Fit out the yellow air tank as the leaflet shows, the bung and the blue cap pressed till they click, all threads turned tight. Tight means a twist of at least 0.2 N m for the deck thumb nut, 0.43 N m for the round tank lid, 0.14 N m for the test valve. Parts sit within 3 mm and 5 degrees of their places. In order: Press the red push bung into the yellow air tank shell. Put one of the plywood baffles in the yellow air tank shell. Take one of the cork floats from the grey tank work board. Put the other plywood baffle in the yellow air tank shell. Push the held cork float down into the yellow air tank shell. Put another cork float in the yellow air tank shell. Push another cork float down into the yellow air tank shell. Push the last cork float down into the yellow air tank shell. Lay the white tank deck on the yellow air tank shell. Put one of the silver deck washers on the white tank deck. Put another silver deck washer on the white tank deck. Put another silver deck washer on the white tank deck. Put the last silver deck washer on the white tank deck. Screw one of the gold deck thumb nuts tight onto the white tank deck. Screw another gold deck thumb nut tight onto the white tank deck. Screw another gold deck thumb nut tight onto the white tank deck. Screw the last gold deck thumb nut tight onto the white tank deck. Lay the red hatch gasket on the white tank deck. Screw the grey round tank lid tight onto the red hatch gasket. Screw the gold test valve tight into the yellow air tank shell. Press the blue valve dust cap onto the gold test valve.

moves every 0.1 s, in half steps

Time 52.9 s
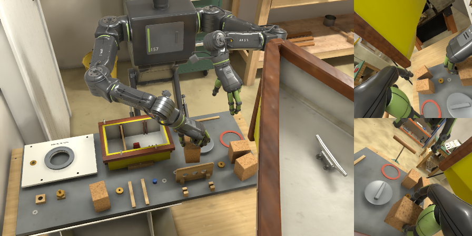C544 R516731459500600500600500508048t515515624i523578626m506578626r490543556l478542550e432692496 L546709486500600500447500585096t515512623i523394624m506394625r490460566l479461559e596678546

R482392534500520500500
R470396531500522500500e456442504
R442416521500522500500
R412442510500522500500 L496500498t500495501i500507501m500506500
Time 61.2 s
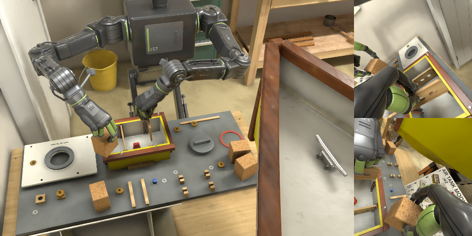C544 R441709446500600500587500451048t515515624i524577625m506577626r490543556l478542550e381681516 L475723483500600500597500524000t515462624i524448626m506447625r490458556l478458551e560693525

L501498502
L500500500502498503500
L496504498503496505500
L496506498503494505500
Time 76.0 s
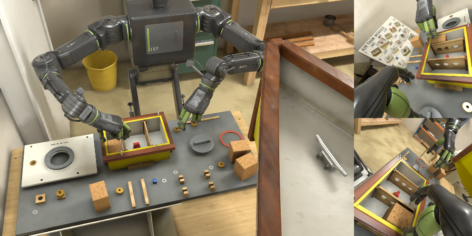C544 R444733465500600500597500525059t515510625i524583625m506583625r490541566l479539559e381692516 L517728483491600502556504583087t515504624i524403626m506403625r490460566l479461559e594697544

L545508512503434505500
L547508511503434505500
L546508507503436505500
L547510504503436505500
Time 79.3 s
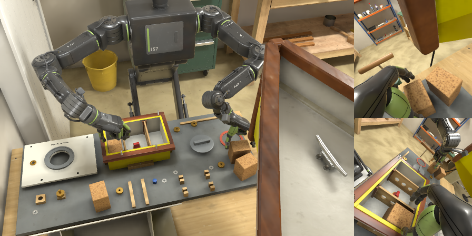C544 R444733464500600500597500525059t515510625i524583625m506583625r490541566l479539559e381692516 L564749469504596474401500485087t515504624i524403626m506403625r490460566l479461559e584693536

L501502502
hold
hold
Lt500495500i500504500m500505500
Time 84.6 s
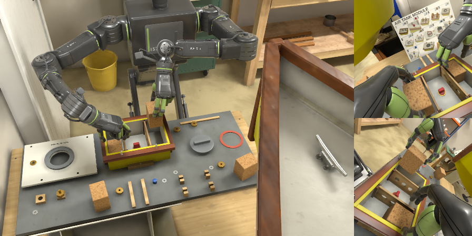C544 R444733464500600500597500525059t515510625i524583625m506583625r490541566l479539559e381692516 L482722493472596493477500597065t515493625i524413626m507413625r490457555l478458551e566675527

L504508502
L502508503500500503500
L501508502
L501508502
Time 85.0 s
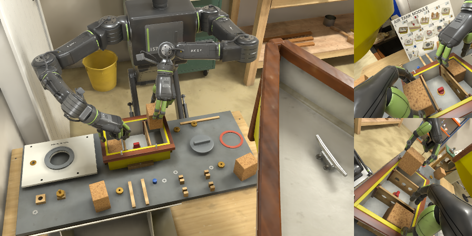C544 R444733464500600500597500525059t515510625i524583625m506583625r490541566l479539559e381692516 L482724493471595493477500597065t515493625i524413626m507413625r490457555l478458551e567677527

L501508502
L502508503
L502508503
L501508502
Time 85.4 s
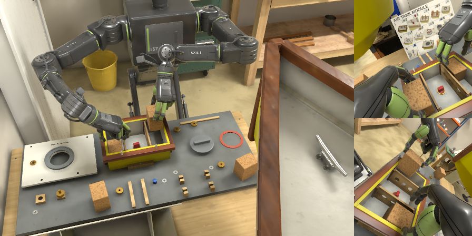C544 R444733464500600500597500525059t515510625i524583625m506583625r490541566l479539559e381692516 L482727493471595493477500597065t515493625i524413626m507413625r490457555l478458551e567678527

L501508502
L502506503
L502506503
L501508502
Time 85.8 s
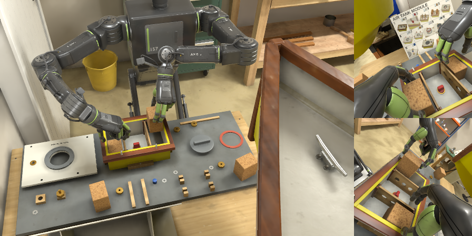C544 R444733464500600500597500525059t515510625i524583625m506583625r490541566l479539559e381692516 L482729493471595493477500597065t515493625i524413626m507413625r490457555l478458551e567679527

L501508502
hold
hold
hold
L502512503
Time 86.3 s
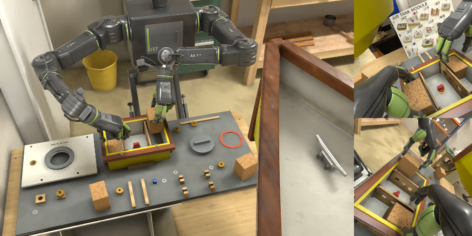C544 R444733464500600500597500525059t515510625i524583625m506583625r490541566l479539559e381692516 L482730493471595493477500597065t515493625i524413626m507413625r490457555l478458551e567680527

L502526503e499514498
L502534503e499516498
L501530502e499516498
L501524502e502516499
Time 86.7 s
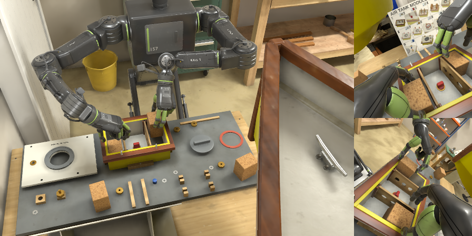C544 R444733464500600500597500525059t515510625i524583625m506583625r490541566l479539559e381692516 L482737493471595493477500597065t515493625i524413626m507413625r490457555l478458551e567684526

L502518503e499514498
L502512503501498502500e498508501
L501506502t501484499i499507500m500508499
L502504503500500500500t500495500i500502500m500503500
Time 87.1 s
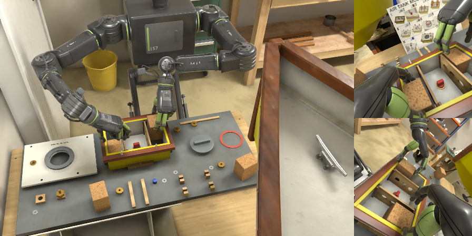C544 R444734464500600500597500525059t515510625i524583625m506583625r490541566l479539559e381691516 L482740493470595494476499597065t515493625i524413626m507413625r490457555l478458551e566686526

L501498502t500501500i500499500m500499500
Lt500503500i500497500m500497500
Lt500504500i500495500m500495500
Lt500505500i500495500m500495500r500502504l500501504
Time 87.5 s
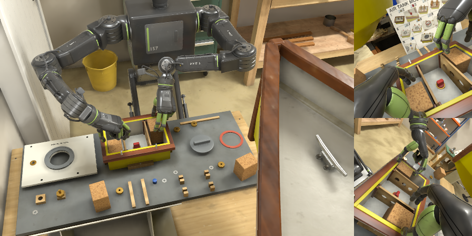C544 R444733464500600500597500525059t515510625i524583625m506583625r490541566l479539559e381691516 L482740493470595493476499597072t515497625i524410626m507410625r490457555l478458551e566686526

Lt500503500i500497500l500501503
Lr500502507l501502505
L502496503r500500504l500500503
L502484503r500500502l500499503
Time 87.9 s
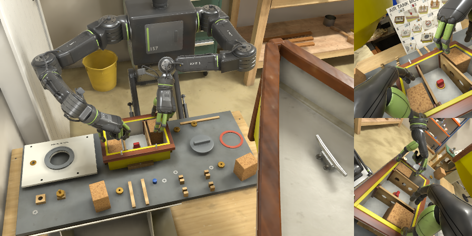C544 R444733464500600500597500525059t515510625i524583625m506583625r490541566l479539559e381691516 L482740493470595493476499597078t515500625i524407626m507407625r490459562l478460556e566686526

L502472503r500500502l500500502
L500464503
L500464503r500500502
L501476502r500500502l501500501
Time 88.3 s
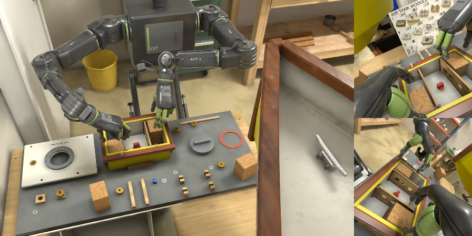C544 R444733464500600500597500525059t515510625i524583625m506583625r490541566l479539559e381691516 L482734493470595493476499597078t515500625i524407626m507407625r490459564l478460558e567682526

hold
Lr500501501
L502498503l500501501
R500496500498502501500t500494500i500506500m500506500
R500492486498508501500t500486500i500515500m500514500
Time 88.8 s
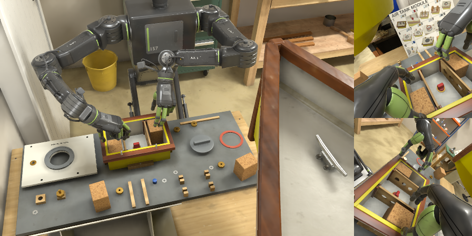C544 R444733464500600500597500524061t515509625i524585626m506585625r490541566l479539559e381691516 L482733493470595493476499597078t515500625i524407626m507407625r490460566l479461559e567682527

R495486469500518500500i500513500
R494482456500534500500
R492482447499550498500
R490484441499558498500
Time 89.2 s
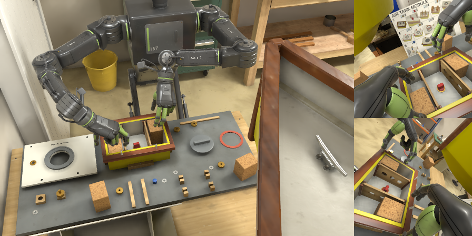C544 R443731455500600500600500500087t515496624i524597626m506597625r490541566l479539559e382690515 L482733493470595493476499597078t515500625i524407626m507407625r490460566l479461560e567682527

R489484439500562500500
R491486438498562501500
R491492435498562501500
R491500438500562500500e510488490
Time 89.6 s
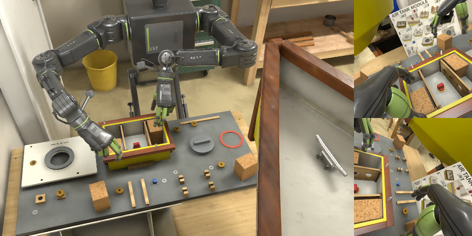C544 R440729440500600500589500455087t515496624i524598626m506597625r490541566l479539559e383689514 L482733493470595493476499597078t515500625i524407626m507407625r490460566l479461560e567682527

R491508438500562500500e513490491
R490514441498562501500e517494486
R492518442498562501500e520494486
R495518450497552500500
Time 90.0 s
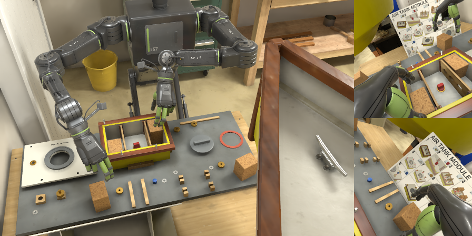C544 R438731429500600501564501423087t515496624i524598626m506597625r490541566l479539559e386687511 L482733493470595493476499597078t515500625i524407626m507407625r490460566l479461560e567682527

R495516462498542501500
R497516471498532501500
R497512475498522501500
R497512478
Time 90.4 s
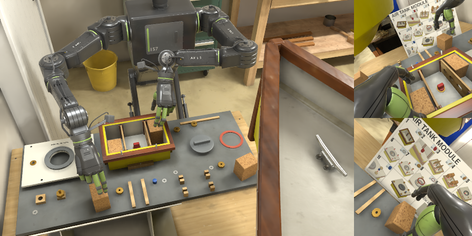C544 R436736419500600500538500407087t515496624i524598626m506597625r490541566l479539559e391687508 L482733493470595493476499597078t515500625i524407626m507407625r490460566l479461560e567682527

R497508482498502501500
R499504491
hold
hold
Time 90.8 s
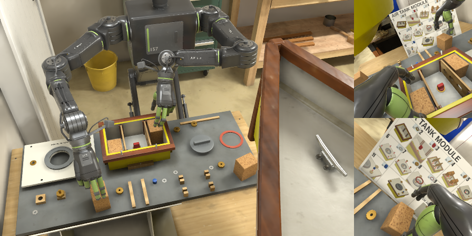C544 R436737416500600500537500407087t515496624i524598626m506597625r490541566l479539559e393688507 L482733493470595493476499597078t515500625i524407626m507407625r490460566l479461560e567682526

R502496503
R502500503
R500514503500502500500
R498530504
R498538504
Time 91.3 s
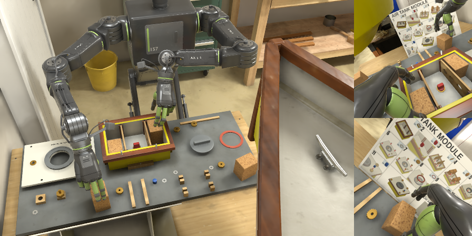C544 R435741416500600500536500407087t515496624i524598626m506597625r490541566l479539559e393690507 L482733493470595493476499597078t515500625i524407626m507407625r490460566l479461560e567682527

R500536503
R500528503500502500500
R502518503
hold
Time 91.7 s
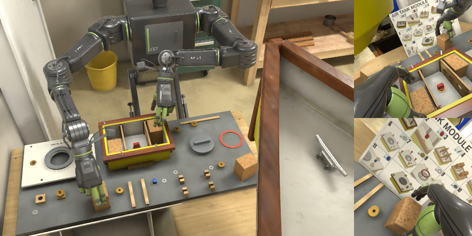C544 R435748416500600500535500406087t515496624i524598626m506597625r490541566l479539559e393693507 L482733493470595493476499597078t515500625i524407626m507407625r490460566l479461560e567682527

hold
hold
Rt500505500i500496500m500495500
hold
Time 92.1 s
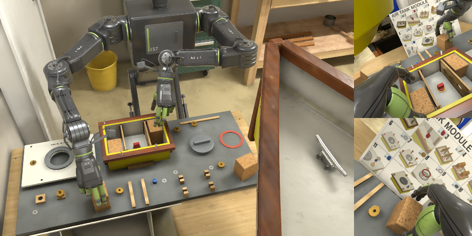C544 R435748416500600500535500407081t515499625i524595626m506594625r490541566l479539559e393693507 L482733493470595493476499597078t515500625i524407626m507407625r490460566l479461560e567682527

Rt500504500i500496500m500495500
Rt500504500i500496500m500495500
Rt500504500i500496500m500495500
Rt500504500i500496500m500495500
